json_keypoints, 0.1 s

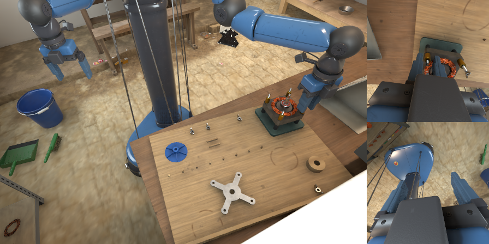R 215 -244 181, 0 0 -100, 0 -100 0, 94. L 366 532 113, 1 0 -100, 27 -96 0, 23. Base. Camera 812 155 635, -62 -3 -79, 3 100 -6
{"right": {"points": [215.3, -244.6, 300.8, 215.4, -187.4, 180.9, 215.4, -301.4, 180.7]}, "left": {"points": [365.7, 532.2, 233.1, 372.1, 511.2, 113.1, 360.6, 552.7, 113.0]}, "base": [0.0, 0.0, 0.000]}

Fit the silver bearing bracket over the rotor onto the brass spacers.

{"right": {"points": [215.3, -244.7, 300.7, 215.4, -187.5, 180.8, 215.5, -301.5, 180.6]}, "left": {"points": [376.7, 519.5, 258.1, 383.0, 498.3, 138.2, 371.5, 539.7, 138.0]}, "base": [-0.2, 0.0, 0.000]}
